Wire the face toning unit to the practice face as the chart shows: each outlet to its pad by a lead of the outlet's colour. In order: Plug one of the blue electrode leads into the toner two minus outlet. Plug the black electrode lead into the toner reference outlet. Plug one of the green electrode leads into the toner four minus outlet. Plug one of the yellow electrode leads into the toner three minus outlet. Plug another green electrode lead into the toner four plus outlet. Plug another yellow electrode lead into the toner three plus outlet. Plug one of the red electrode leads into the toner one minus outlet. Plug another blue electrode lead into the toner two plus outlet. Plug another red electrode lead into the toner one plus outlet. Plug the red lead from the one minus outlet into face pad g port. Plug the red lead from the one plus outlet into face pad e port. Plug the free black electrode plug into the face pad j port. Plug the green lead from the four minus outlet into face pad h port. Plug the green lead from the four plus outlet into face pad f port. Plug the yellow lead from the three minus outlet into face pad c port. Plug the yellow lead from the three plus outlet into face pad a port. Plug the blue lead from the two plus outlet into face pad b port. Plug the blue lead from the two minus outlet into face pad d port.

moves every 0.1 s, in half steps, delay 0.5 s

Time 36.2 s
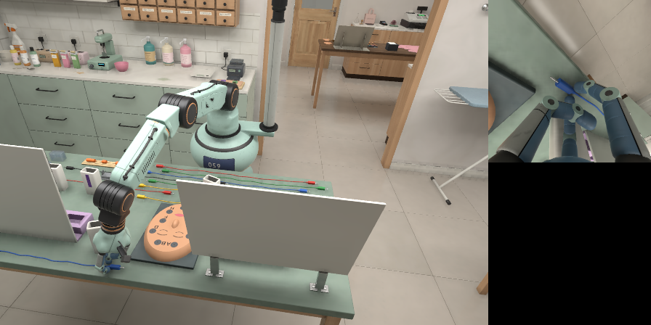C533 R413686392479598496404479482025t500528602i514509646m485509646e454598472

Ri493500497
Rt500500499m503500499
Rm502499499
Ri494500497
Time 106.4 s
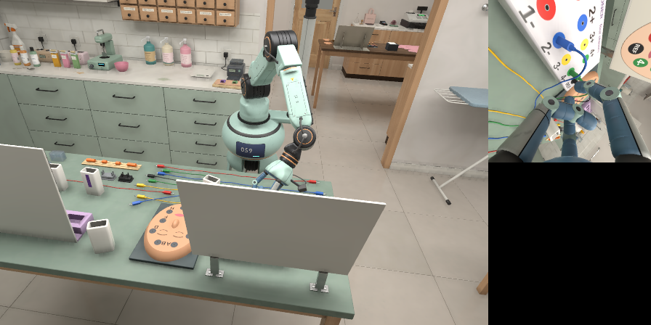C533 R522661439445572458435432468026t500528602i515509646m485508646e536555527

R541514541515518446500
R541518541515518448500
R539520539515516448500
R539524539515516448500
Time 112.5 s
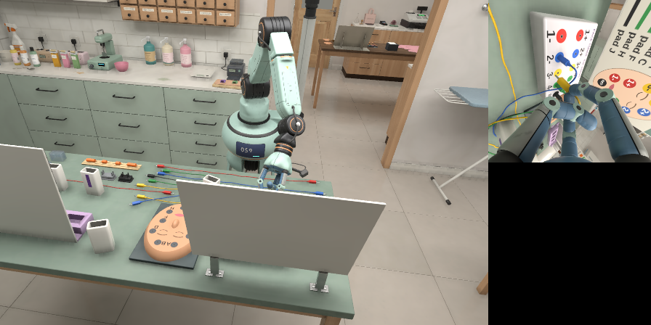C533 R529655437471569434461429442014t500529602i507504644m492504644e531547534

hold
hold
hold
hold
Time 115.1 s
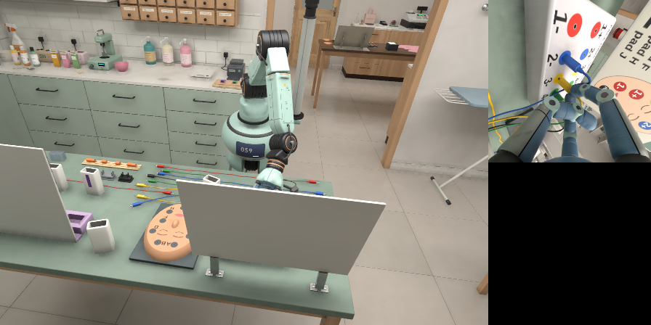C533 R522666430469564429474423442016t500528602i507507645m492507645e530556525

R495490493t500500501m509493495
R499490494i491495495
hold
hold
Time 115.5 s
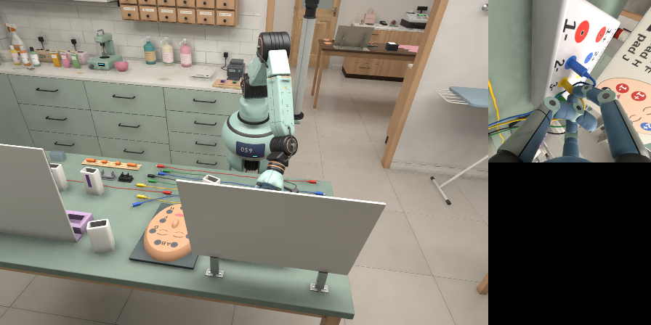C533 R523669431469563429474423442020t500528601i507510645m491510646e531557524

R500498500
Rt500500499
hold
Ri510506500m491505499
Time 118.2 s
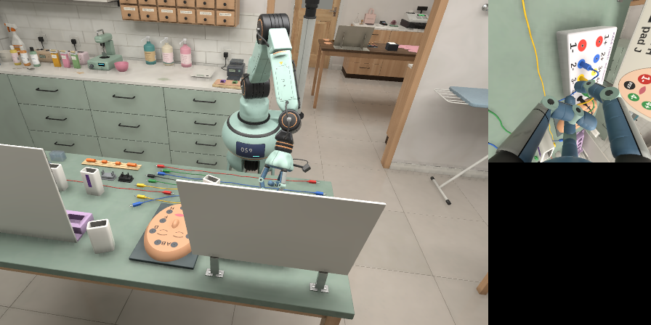C533 R534659447481585451437451440026t500529602i515508647m485509647e530544537

R545518540525526458500
R543520539525526458500
R541522539523528458500
R541526539523528458500
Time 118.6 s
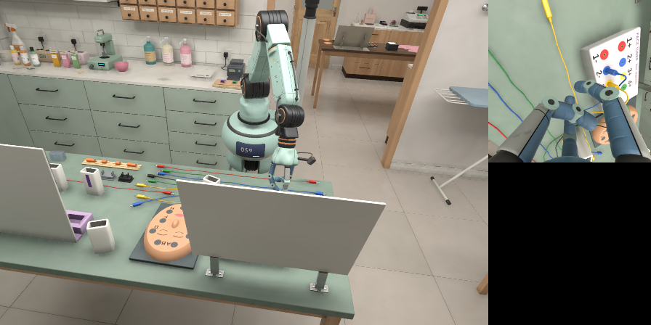C533 R543661456500595468416482449026t500529602i515508647m485509647e529542539

R539530537525528458500
R540534535525528458500
R538538532523526458500
R534540523517522465500
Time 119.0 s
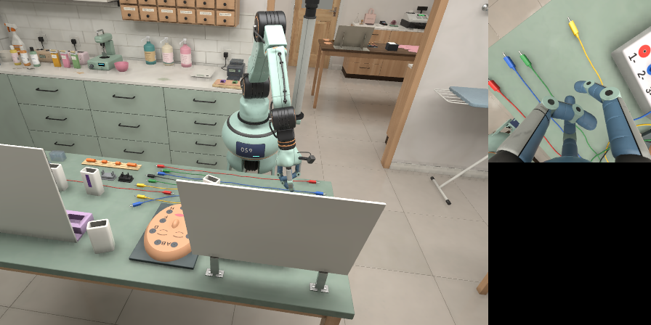C533 R554664466523596482407517468026t500528602i515508647m485509647e527543538

R529540516513516474500
R519532508507510485500
R509524504
R505516503
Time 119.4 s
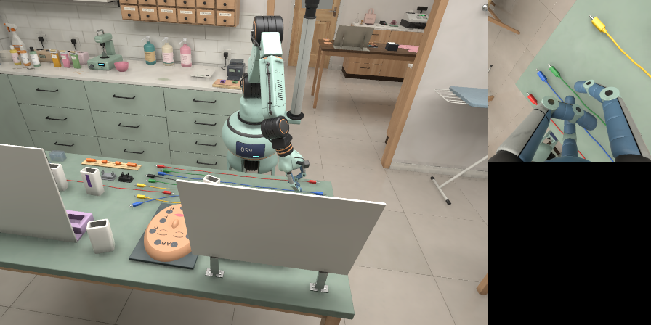C533 R563670474548587491413548493026t500529602i515508647m485509647e525547533

R504508501500500498500
hold
R500502500
hold
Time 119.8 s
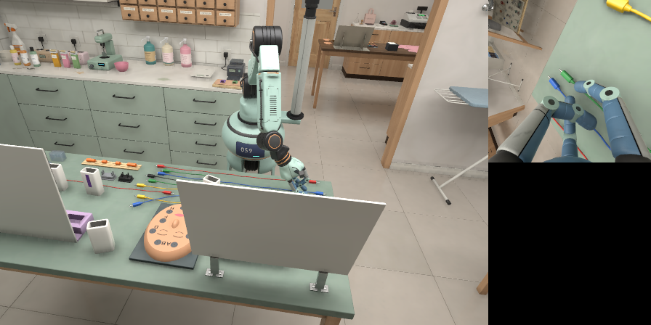C533 R570678478563577492423564509026t500528602i515508647m485509647e524554526

hold
R513512498
R523524499500502500500
R525526497
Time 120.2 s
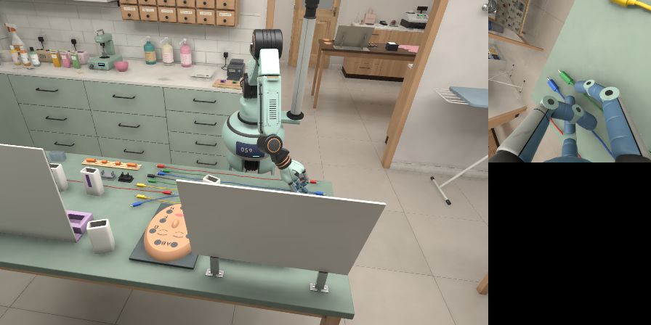C533 R571680478564576491424565510026t500529602i515508647m485509647e525555525

R519520498
R509512498
Ri500502501m499502501
Ri501504501m497504501
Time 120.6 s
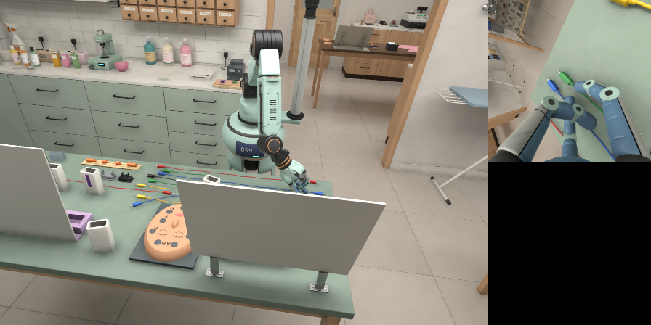C533 R572681478564576492424565510026t500529602i515508647m485509647e525556524

Ri502507502m497507502
Ri491499500m509499500
Ri482492490m519493490
Rm518493490
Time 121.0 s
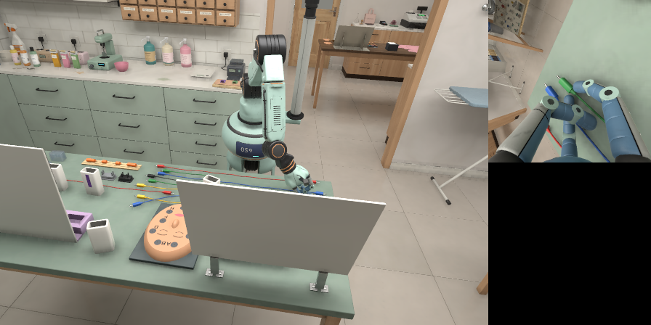C533 R575685477564576491424565510023t500529602i514507646m486506646e528559522

Ri488496493m511496493
Ri490500496m509500496
hold
Ri491501496
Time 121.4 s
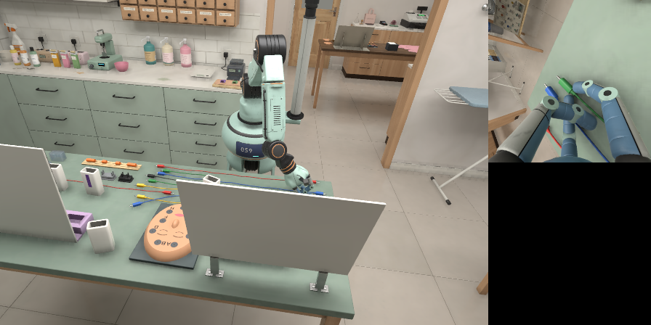C533 R575685477564576491424565510020t500529602i511506646m489506646e528559522

hold
hold
hold
R494478501501500504500
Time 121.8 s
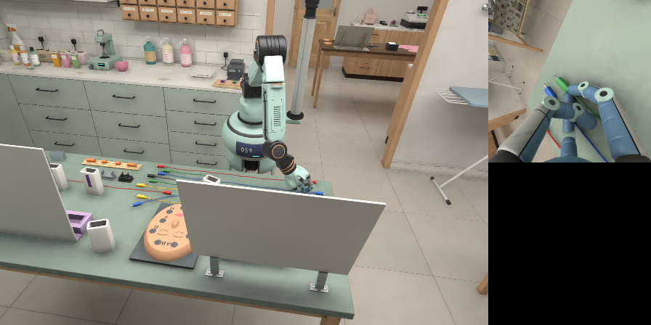C533 R576685477564576491424565510014t500528602i508502644m492502644e528560522

R488454498500500508500
R481432492498498518500
R477420485500494529500
R472412476501492537500
R466410465499494543500
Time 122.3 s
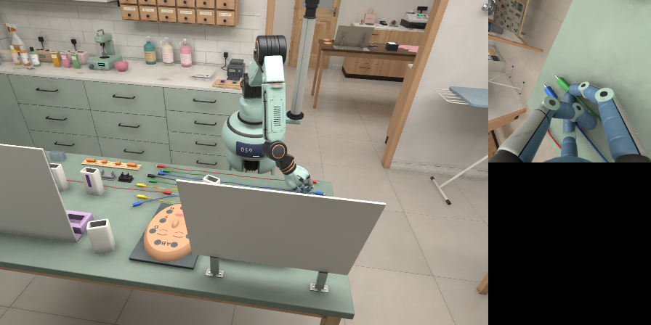C533 R576685477564576491424565510014t500528602i508503644m492503644e528560522

R458410455498494549500
R452410447498492551500
R445416438497492553500
R441424429499494555500
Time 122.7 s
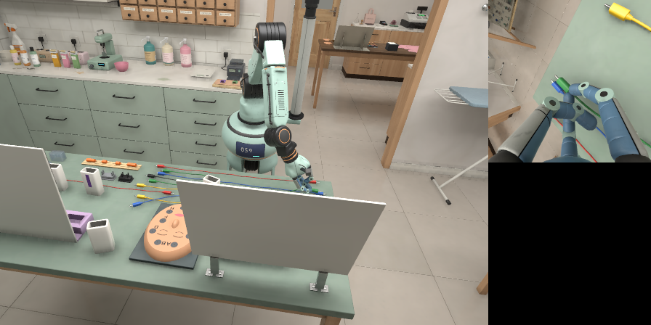C533 R572672476554584492417555509014t500529602i508503644m492503644e528549531

R438436424499494555500
R433446417497492555500
R432464415497492553500
R428480412497492553500
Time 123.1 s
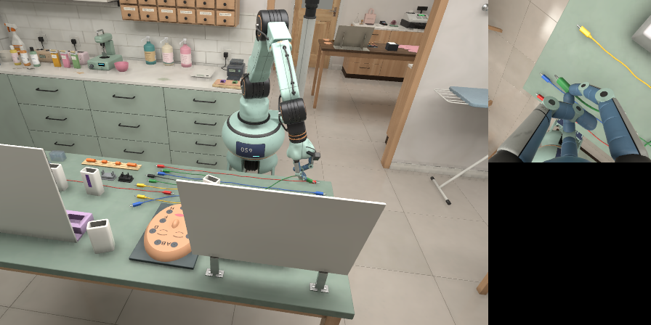C533 R562653467524597493403524503014t500529602i508503644m492503644e529542540

R426502411497492555500
R426520411497492555500
R431542417497492555500
R434560423497492555500
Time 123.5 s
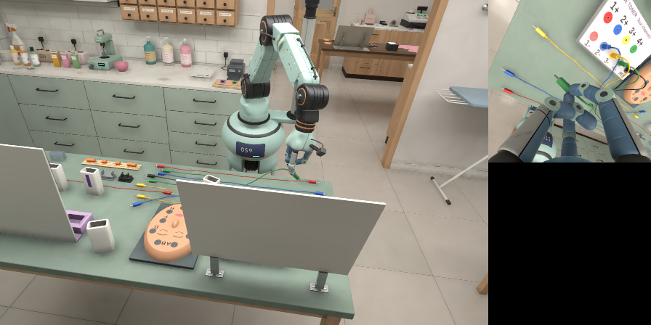C533 R548639451486599493401486497014t500528602i508503644m492503644e533547534

R444574435497492553500
R455580450499492547500
R468572467499494535500
R480554480498496520500
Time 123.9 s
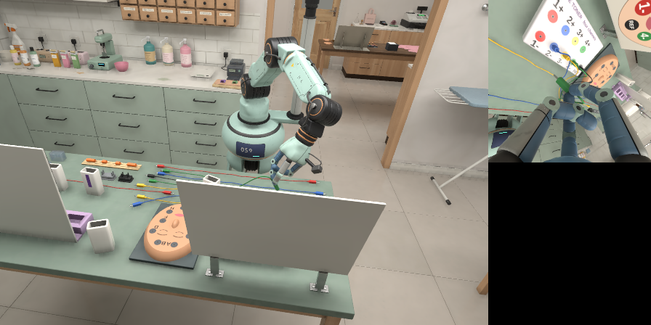C533 R531637432451587490413451492014t500529602i508503644m492503644e538564521

R488536489498498510500
R493524496499498506500
R496516497
R498510500
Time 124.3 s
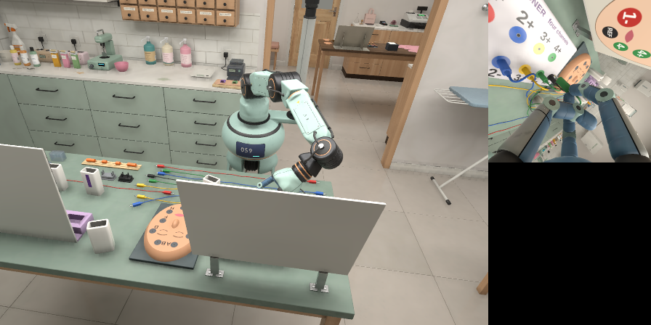C533 R518651418424564486437423489014t500528602i508503644m492503644e542591509

hold
R500502500
hold
hold
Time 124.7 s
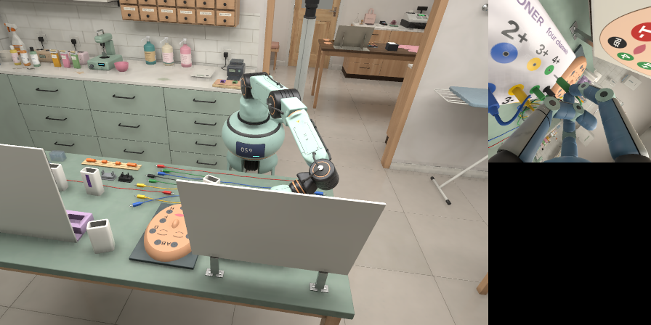C533 R514659416419556484445417488014t500529602i508503644m492503644e543602506

R498504500501500494500
R494506499502500488500
R489510502502500490500
R485514505
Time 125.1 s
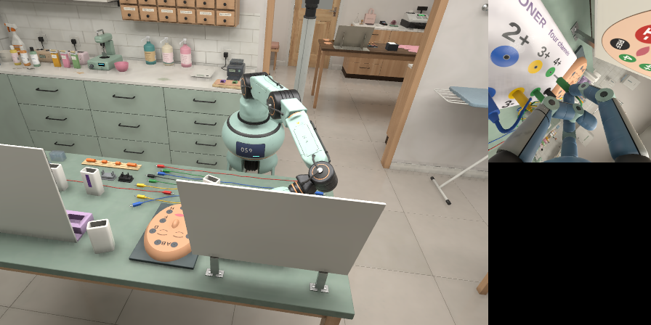C533 R514660415418556484446417488014t500529602i508503644m492503644e543603506

R485516505
R487512505
R493508503
R500506500
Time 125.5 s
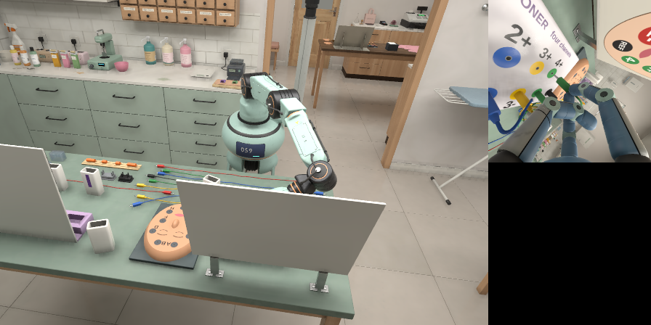C533 R514661415421559485442419488014t500528602i508503644m492503644e542602506

R504506499
R504504499
R504504499
hold
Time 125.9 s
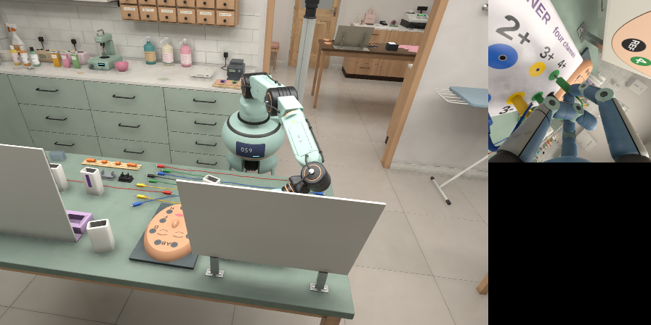C533 R511664416422561485441420487014t500529602i508503644m492503644e540599506

hold
hold
R500508500
R502514500
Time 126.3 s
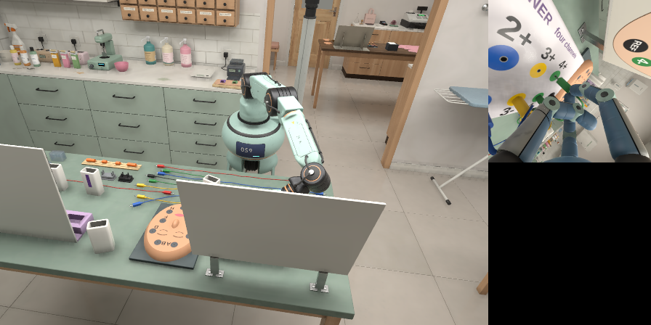C533 R511665416422561485441420487014t500528602i508505644m492504644e540600506

R504520499
R506524499
R508524500
R506524499i491494495m509494495
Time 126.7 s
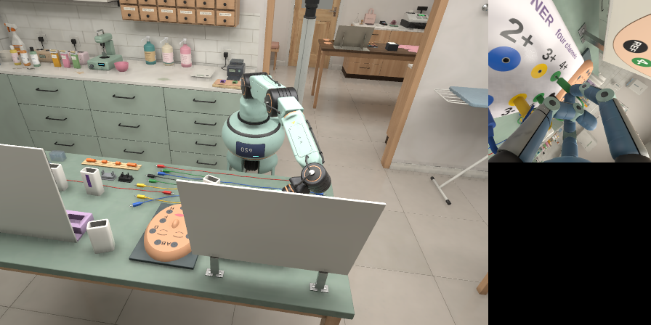C533 R511665416422561485441420487015t500529602i508505644m492505644e540600506

R496522501m509491494
R487512502t500500499
R490498500
R492488498
